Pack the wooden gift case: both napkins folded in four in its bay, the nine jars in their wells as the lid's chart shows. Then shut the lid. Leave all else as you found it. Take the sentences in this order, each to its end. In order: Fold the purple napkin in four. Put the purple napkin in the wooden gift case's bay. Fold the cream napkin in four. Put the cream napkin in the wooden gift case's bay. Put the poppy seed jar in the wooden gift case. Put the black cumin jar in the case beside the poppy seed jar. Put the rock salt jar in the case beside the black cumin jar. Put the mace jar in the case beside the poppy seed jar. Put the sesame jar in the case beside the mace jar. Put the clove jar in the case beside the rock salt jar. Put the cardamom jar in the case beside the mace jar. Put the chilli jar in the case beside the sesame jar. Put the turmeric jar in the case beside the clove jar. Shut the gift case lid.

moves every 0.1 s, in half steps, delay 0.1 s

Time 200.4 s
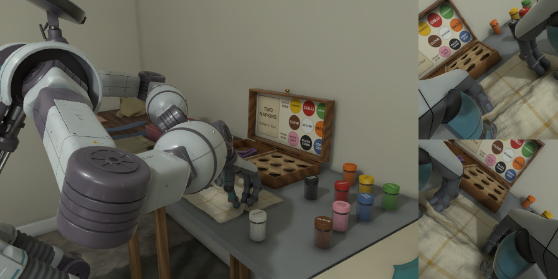C516 R517620495500600500579500562016t522543651i530578653m506580653e457554370 L495620531500600500409500460018t522457651i530420654m506418653e436551629

Rt500498501i500500501 Lt500499500m500501500
Rt499497501m500500501 Lt499502501i500499500
Rt499497501m500499501 Lt500503501
Lt500501500i500500501
Lt500498500i500502500m500501500
Rt499500500i500499500m500498500 Lt500494499i500504499m500502500
Rt500504499i500496499m500497499 Lt501487496i500509497m500505499
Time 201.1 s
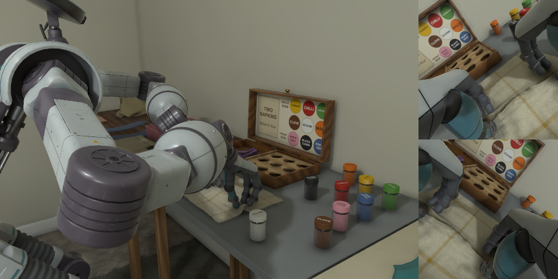C516 R517619495500600500579500562017t522541652i530578654m506580654e458554370 L495620531501600500409501460016t522457652i530421654m506419653e436551629

Rt501510497i500493498m500495498 Lt502483494i499512496m500507498
Rt502518494i500488497m500494498 Lt502485494i499510497
Rt502520493i499488496m500493498 Lt501488496i500509498m500505499
Rt501516494i499489496m500494498 Lt502487495i500510497
Rm500495499 Lt502486495i500511497m500504500
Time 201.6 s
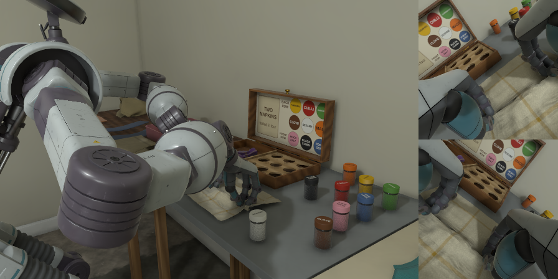C516 R517620495500600500579500562000t523556647i529569651m506571652e458554370 L495621531500600500409500460000t523445649i530429652m506428651e436551629

Rt502511496i500489497 Lt502486494i500512496
R502502499t502512496m500497500 Lt502485494i500513496m500503499
Rt503513495i500487495m500497499 L500504500t502484493i499514495m500504499
R500502500i500487495m500497499 Lt502485494
Rt502511496i499488496m501497500 L500504500t502487495i499513495
Rt503514495i499486495 Lt502486494i500515495m501504499
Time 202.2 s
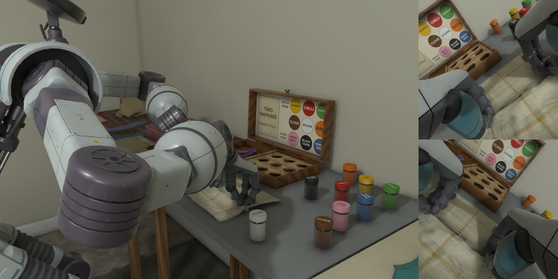C516 R517620495500600500579500562000t522557648i530569652m506567651e458554370 L495620531500600500409500460000t522442648i530429653m506431652e436551629

Rt503515494i499485494m500497499 Lt503485494
R502502499t503516493i500484494m500496499 Li499516494m500504498
Rt503516493 L500504500t503485493m500505498
Ri499483494 Lt503484493
Rt503517492m500496498 Li500516493
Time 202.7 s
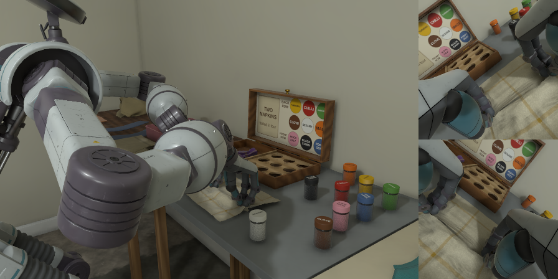C516 R517619494500600500579500562000t522557649i531568654m506565652e458554370 L495620531500600500409500460000t521441648i529430653m506432652e436551629

Rt503518492
Ri499483492 Li499517493
Lm500505498
hold
Ri500483493
hold
Lt504484493
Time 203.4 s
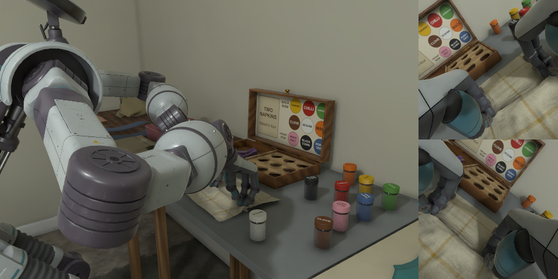C516 R517619495500600500579500562000t521557649i530568654m506564651e458554370 L495620531500600500409500460000t520441648i529430653m506432652e436551629

hold
R500500500 L501502502
R500492500 L501494502
R500486500 L501488502
R501480502 L500482500i500518493e503486500
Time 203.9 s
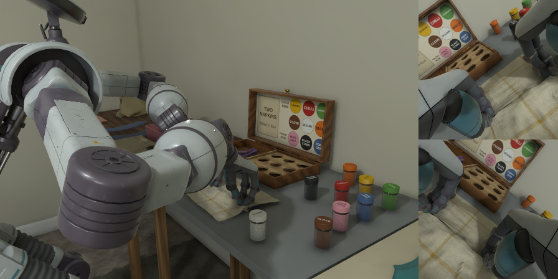C516 R517618494500600500579500562000t522558649i531568654m506564651e457554370 L495619531500600500409500460000t520440649i529430654m506434652e436550629

R501480502 L500480500e504480499
R500480500 L500480500t504484493m501504498e503484500
R500482500 L500480500
R501482502t500491504i499500501m500503503 L500482500
R501484502t500494504i499497501m500501503 L500484500t500510505i500501501m499498503
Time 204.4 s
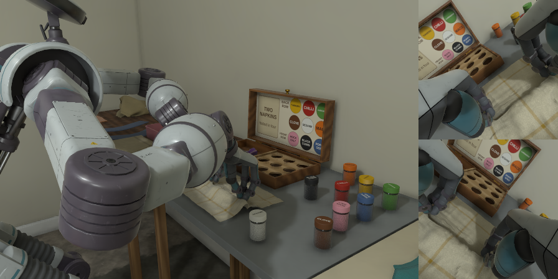C516 R517613495500600500579500562000t522556650i531568654m506564652e457555370 L495614531500600500409500460000t521440649i530430654m507434652e436547629

R500492500i499496500m500499502 Lt500507505i499503501m499500503
Rt500501501i499493499m500496500 Lt500505503i499505500m500502502
Rt500504500i500494499m500496500 Lt501498499i500505498m500502499
Rt501502499i500497499m500500499 Lt502494498i500507498m500503499
Rt501501500i500499499m500501500 Lt501498499i500503499m500501499
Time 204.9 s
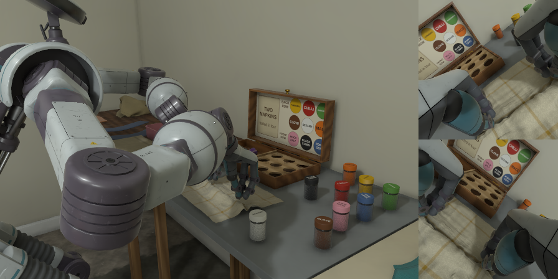C516 R517612495500600500579500562000t521551654i530565655m506563655e457555370 L495613531500600500409500460000t521447653i530433655m506435654e436546629

Lt501498499
Rt501503499i499497499
hold
Ri500497499 Li500503499
hold
Ri500497499
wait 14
Li500502499
hold
Ri500498499
hold
hold
Ri500497499
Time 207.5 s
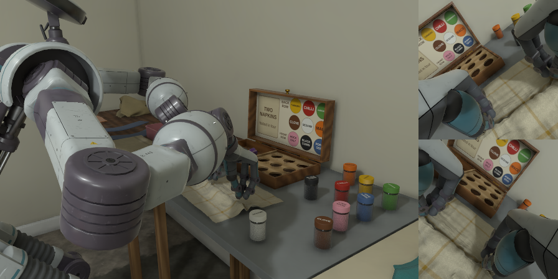C516 R517612495500600500579500562000t521551653i530566655m506564654e457555370 L495613531500600500409500460000t521447653i530433655m506435654e436546629

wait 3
Rt500502499
hold
Rt500503499
Rt501503499m500499499
Rm500500499 Lt501498499
R501498502t501499500i500501500m500503500 L501498502t501502500i499500500m500498500
Rt500496500i500503500m500504501 Lt500505500i500498500m500497500
R501498502t500492501i500508501m500508501 L503498500t501509501i500494500m500493501
R501500502t500496500i500503500m500503500 L503498500t501505501i500497500m500496501
R503500503t500495500i500504500m500505500 Lt500505500i500496500m500495500
R501500504t501499500i499500499m500502500 L501498502
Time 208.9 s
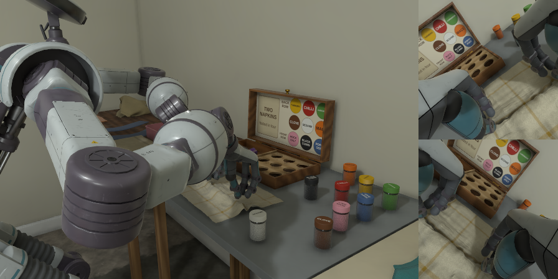C516 R518611495500600500579500562005t521545653i530571655m506570654e458554370 L496612531500600500409500460006t521455653i530429655m506429655e436546630

Rt501495500i499504499m500505500 Lt500505500i500495500m500495500
R501498502t501498500i500502500m500502500 L503500500t500502500i500498500m500498500
R501498502t500495500i500505500m500505500 L503500500t500505500i500496500m500496500
R503500503t500498500i500503500m500502500 L503500500t500503500
Rt500495500i500505500m500505500 L503500503t500506500i500494500m500494500
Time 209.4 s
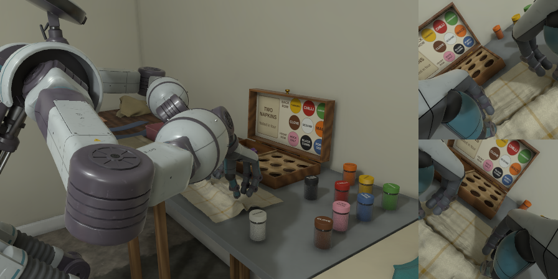C516 R518611496500600500579500562015t521540653i530576654m506576654e459553370 L496612531500600500409500460017t521461653i530424654m506423654e436546630

R501502502t500498500i500502500m500502500 Lt500502500i500497500m500498500
R501502502t500495500i500505500m500505500 L501502502t500505500i500495500m500496500
R503502503t500497500i500502500m500502500 L503504500t500503500i500498500
R503504503t500495500i500505500m500505500 L503504500t500506500i500495500m500494500
Rt500498500i500502500m500502500 L503504500t500502500i500498500m500497500
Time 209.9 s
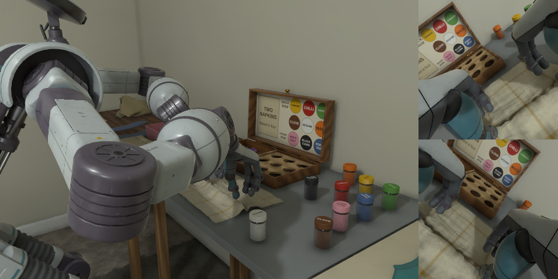C516 R518612497500600500579500562026t521535653i530581654m506581654e461552371 L497613532500600500409500460028t521466653i530418654m506418654e436546630

R500504503t500495500i500505500m500505500 L503504500t500505500i500495500m500495500
R500506503t500497500i500502500m500502500 L501506502t501502500i500498500m500498500
R501506502t500495500i500505500m500505500 L500506500t501505500i500495500m500495500
R501508502t500498500i500502500m500502500 L500508500t500503500i500498500m500498500
R500512500t500495500i500505500m500504500 L500512500t500505500i500495500m500495500
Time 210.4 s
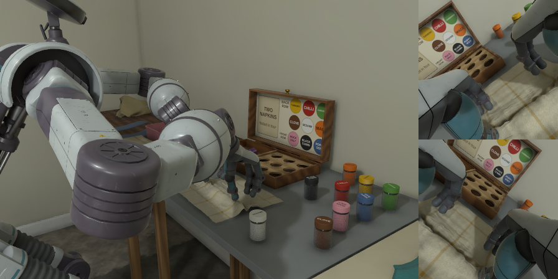C516 R519613497500600500579500562038t521529653i530587654m506587655e461551371 L497614532500600500409500460040t522472653i530412654m506411654e436547630

R500516500t500497500i500502500m500502500 L500516500t500503500i500498500m500498500
R500520500t500495500i500505500m500505500 L500520500t500505500i500495500m500495500
R500520500t501498500i500502500m500502500 L500522500t500503500i500498500m500498500
R500518500t501495500i500504500m500505500 L500520500t500505500i500495500m500495500e498508501
R500516500t500494500i500505500m500505500 L500514500e500502500
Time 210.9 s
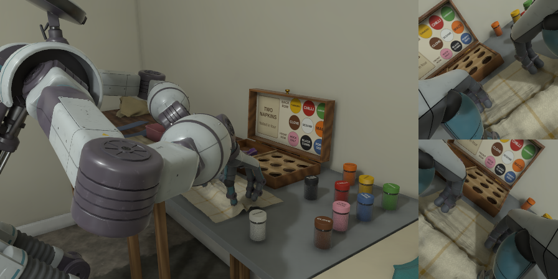C516 R519617497500600500579500562047t521524653i530592655m506592655e462551371 L497618532500600500409500460051t521477653i530407654m506406654e436550629

R500512500 L500510500
R500508500 L500508500
R499508498m500502500 L500506500
Ri500503500 L500508500i499499500
R502508499 Lt500502500
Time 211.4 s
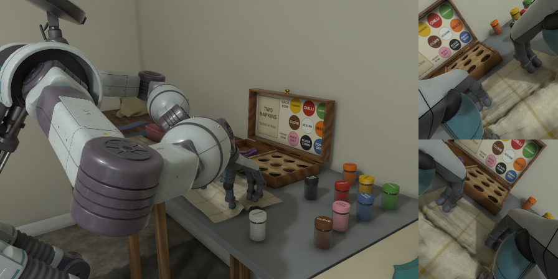C516 R518619497500600500579500562057t521519653i530596654m505596654e462551371 L497620532500600500409500460057t521480653i530403654m506403654e436550629

Lt501502501
Rm501502501
Ri500503501 Lm500500501
Rt500501500i500501500m500501500 Lt501501500
Rt501506500i500497500m500499500 Lt501495500i500503500m500501500
Rt501511499i500494499m500497499 Lt501490499i500506500m500503500
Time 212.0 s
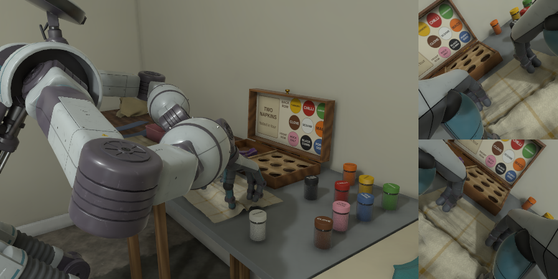C516 R518619497501600501579499562057t521519653i530597654m506597654e462552371 L497620532500600500409500460057t521480653i529403654m506403654e436550629

Rt501513499i500492500m500496500 Lt501487498i500508499m500504499
Ri500493500m500496500 Lt501490499
R500508500t500503500m500497500 Lt500496500i500504500m500503500
Rm500497500 Lt500501501i500501501
Rt500499500
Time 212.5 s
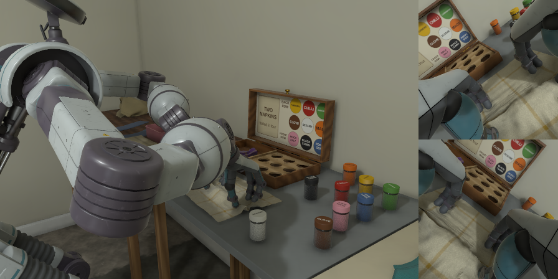C516 R519619497501600501579499562040t522531652i530590654m506592654e462551371 L497620532500600500409500460040t522469652i529410654m506407654e436551629

Rt500496500i500500501m500500501 Lt500504500i500499500
Rt499493501i500502501m500502501 Lt500507500i501497500m500499500
Rt499493501i500503500 Lt499508501
Ri500504500m500502500 Lt500507501i500496500
Rm500503500 Lt500506501i500496501m500499501
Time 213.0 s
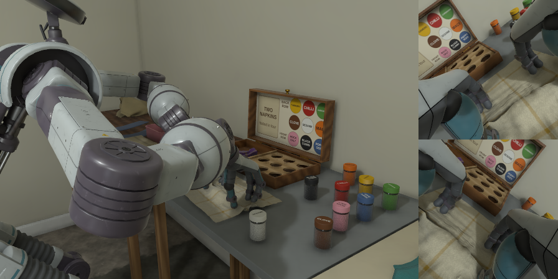C516 R518619497501600501579499562046t521525653i529591654m506592654e462551371 L497620532500600500409500460045t521474653i530409654m506408654e436551629

Rt500497500i501503500 Lt500506501
Ri501504500 Lt500506501
Rt500501500i500501500m500501500 Lt500501500i500499500
Rt501505500i500497500m500499500 Lt500495500i500503500m500502500
Rt501511499i500493500m500497500 Lt501490499i500506499m500503499
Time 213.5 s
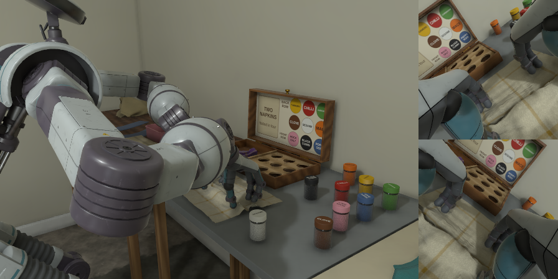C516 R518619497500600500579500562048t521524653i530593654m506593654e462551371 L497620532500600500409500460050t521477653i530407655m506408655e436551629

Rt501516497i500490499m500495499 Lt501487498i500508499m500504499
Rt501519496i500488498m500494499 Lt501483497i500510498m500506499
Rt501511498m500495499 Lt501488498
Rt500502500i500497500m500497500 Lt500495500i500505500
Rt499496502i500500501 Lt500502501i500501501m500502501
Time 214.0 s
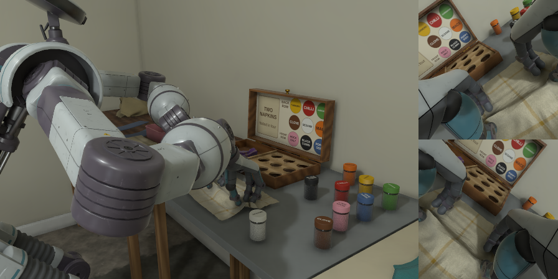C516 R519620497500600500579500562019t523544650i530581652m506586653e462551371 L498621532500600500409500460023t523460651i530418653m506414653e436551629

Rt499495502i500501501m500499501
R500506497t499493502i500503501m500500501 Lt499506501i500498500m500500501
Rt499491501i500505501m500501501 Lt499508501i500496500m500498500
Rt500490502i500506502m500502501 Lt499509502i500496501
Rt500491501i500506501 Lt499508501i500497501m500497500
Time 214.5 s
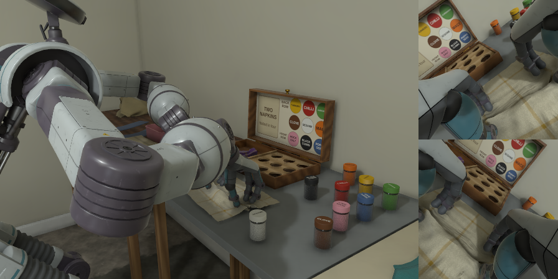C516 R518619497500600500579500562030t521534652i530583654m506585654e462551371 L497620532500600500409500460030t522465652i530415654m506414654e436551629

Rt500492501i500505501m499502501 Lt500508501i500497501
Rt500496501i500503501m499499501 Lt500503501i500500501m500502501
Rt500499501i500503501m500501501 Lt500497500i500501500m500501500
Rt500506500i500499500m500499500 Lt501491499i500504499m500502499
Rt501511498i500495499m500497499 Lt501487498i500506499m500503499
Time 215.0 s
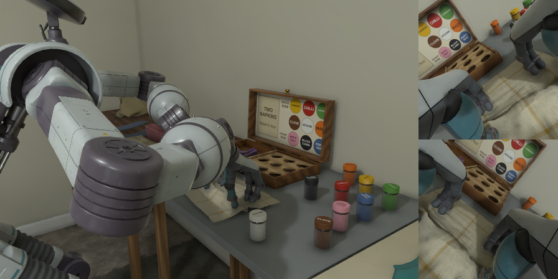C516 R518619497500600500579500562036t521529654i530586654m506586655e462551371 L497620532500600500409500460032t521468653i530416654m506414654e436551629

R502510499500502500500t501516496i500492498m500495498 Lt502484497i500508498m500504499
Rt501515496i500491498m500495498 Lt501487497i500508498m500505499
Rt501508498i500494499m500497499 Lt500493498
Rt500502500i500497500 Lt499501500i500501500
Rt500501500i500498500m500498500 Lt499504502i500499501m500500501
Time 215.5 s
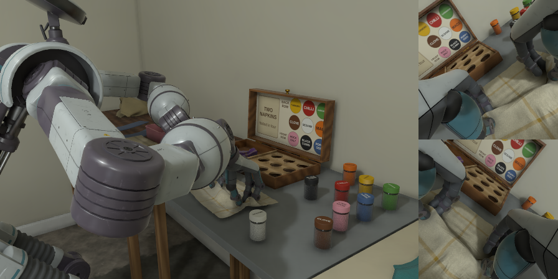C516 R519620497500600501579499561012t522546650i530577652m506580653e462551371 L498621532500600500409500460008t523451649i530425652m506420652e436551629

Rt500502500i500497500
Rt500504499i500496499m500497500 Lt500501501i500500501m500501501
Rt501507499i500495499m500497500 Lt501496499i500503500m500503500
Rt501508498i499494499m500496500 Lt501495499i500504500m500503500
Rt501510497i499493498m500495499 Lt501491497i500506498m500504499
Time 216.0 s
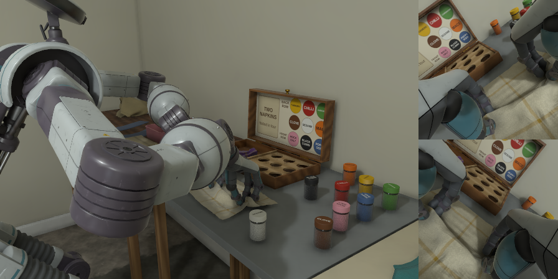C516 R519620497500600500579499561001t523552649i530572652m506576652e462551371 L498620532500600500409500460006t523451650i530426653m506422653e436551629

Rt501510497i500492498m500495499 Lt501491497i500507498m500504499
Rm500496499 Lt501491497i499507498m500505499
Rt501510496i500491497m500496499 Lt501490496i499508497m500504499
Rt501511496i499490497m500495499 Lt501485494i499512496m500505499
R500502500t501513495i499489496m501495499 L500502500t502484494i500513496m500504499
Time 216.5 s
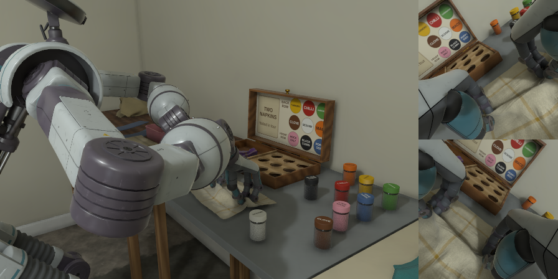C516 R519620497500600500579499561000t523555649i530569652m506571652e462551371 L497621532500600500409500460000t523447649i529429652m506429652e436551629

Rt501514494i499488496m501494498 Lt502483493i500514495m500504499
R502502499i500488496 L501502502t502482493i500515495m500503499
Rt502515494i500487496m500493498 Lm500504499
R502500499t502516494i500486495 L500500500t502481492i499516494
Rt502517493m500493497 Lt502480492m501504499
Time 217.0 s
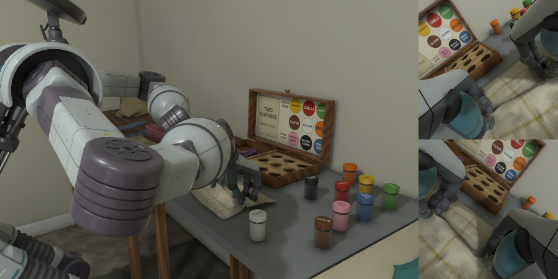C516 R519619497500600500579500561000t523556649i530568653m506570653e462551371 L497620532500600500409500460000t523446650i530429653m506432652e436551629

Rt502518492i499485494m500492497 Li499517494
hold
Rm501493497 Lt502479491i500518493m500505498
Ri500484493m501493497 L501500502i500518493
R500496500t502519492 L501494502
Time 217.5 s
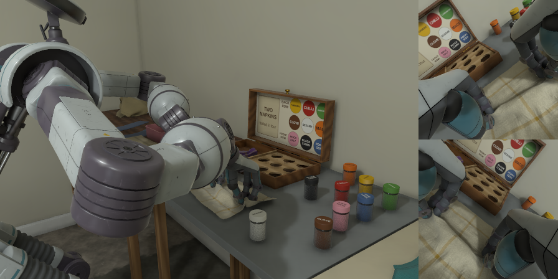C516 R519619497500600500579500561000t523556649i530568653m506568653e462551371 L497620532500600500409500460000t523446651i530429654m506432652e436551629

R500488500 L501488502i500519493m500505498
R500484500 L500484500
R500482500 L500482500t502478490
R501480502m501493497 L500482500m501505498e503482500
R501482502 L500482500
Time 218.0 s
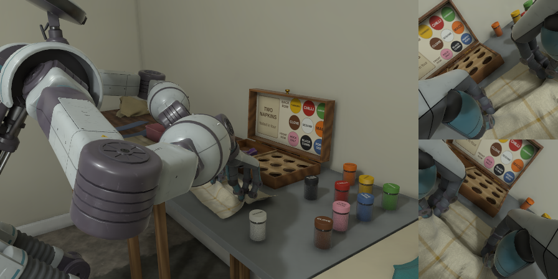C516 R519616497500600500579500561000t522557650i531568653m506568653e461552371 L498617532500600500409500459000t523446651i531430654m506433652e436549629

R500482500 L502482499
R500484500 L502484499
R500488500 L500490500
L500496500
hold
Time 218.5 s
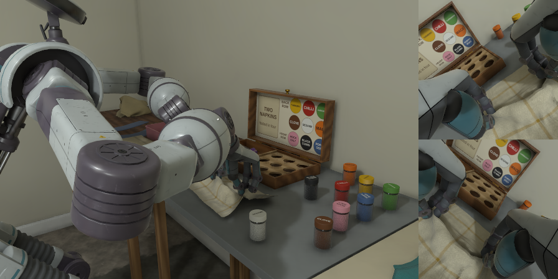C516 R519612497500600500579500561000t523557650i531568653m506568653e461552371 L498613532500600500409500460000t523446651i531430654m506433652e436546630

hold
hold
R500484500 L500484500
R500468500502500499500 L500468500500500497500
R498460501 L498460501
R500464500502500499500 L498462501e503472500
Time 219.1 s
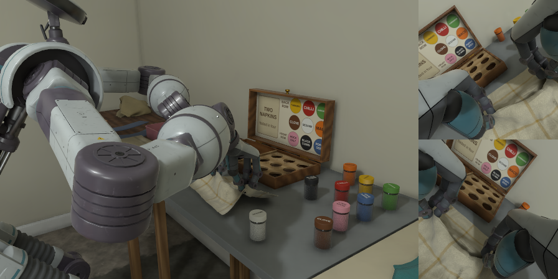C516 R519608497501600501579499561000t523557650i531568653m506568653e461553371 L498609532501600500409501459000t523446651i531430654m506433652e436545630

R501464502e502494499 L500462500502500499500
R501464502500500497500 L500464500
R501464502 L501466502500500497500
R501468502502500499500 L501468504500500497500
R501468502502500499500 L500468503
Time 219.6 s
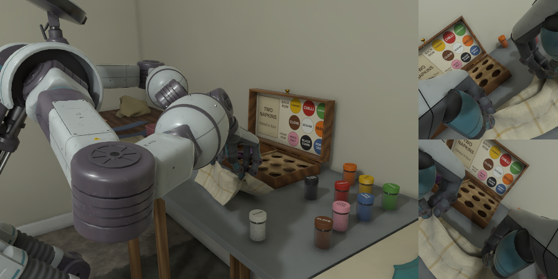C516 R519598497502600501579497561000t523556650i531568653m506568653e460553371 L498599532503600501409503459000t523446651i531430654m506433652e436539630

R501470502502500499500 L501468502502500499500
R503470500502500499500 L501470502503500497500
R501472502502500499500 L501472502
R503472503502500496500 L501474504500500497500e498478501
R503474507502498496500 L502474509502502496500
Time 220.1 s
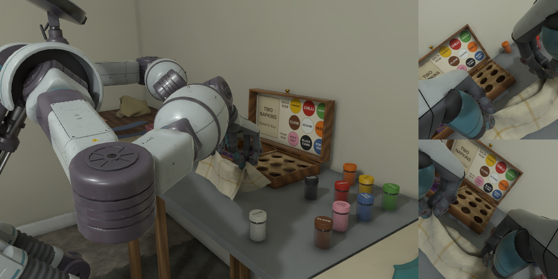C516 R519590498504600503579495561000t523556650i531568653m506568653e461553371 L498591533505600502409505460000t523446651i531430654m506433652e436535631

R503476513502498496500 L501474514502502496500
R504476517503500497500 L502476519502500496500
R505476522505500496500 L505476525502500496500
R506476526 L506476526502500496500
R505478529502498496500 L505478529502502496500
